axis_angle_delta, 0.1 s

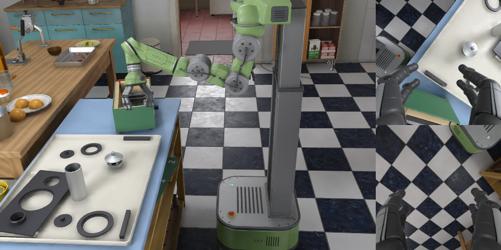R 65 -597 724, 0 0 -100, 69 72 0, 126, tips 18 -74 147, 18 74 147, -18 74 147, -18 -74 147. L 551 250 980, -10 36 -93, 82 55 13, 80, tips 18 47 147, 18 -48 147, -18 -47 147, -18 48 147. Base. Camera 142 1792 1756, 11 -86 -49, -99 -10 -5

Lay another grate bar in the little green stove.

right position: 0.0 0.0 0.0; rotation: -0.85 -0.50 -0.20 0.1; index: 0.0 0.0 0.0; middle: 0.0 0.0 0.0; ring: 0.0 0.0 0.0
left position: -0.3 0.9 -4.3; rotation: 0.12 0.80 -0.59 4.2; gripper: 8.0; thumb: 0.0 0.0 0.0; index: 0.0 0.0 0.0; middle: 0.0 -0.1 0.0; ring: 0.0 0.0 0.0
base: 0.0 0.0 0.0
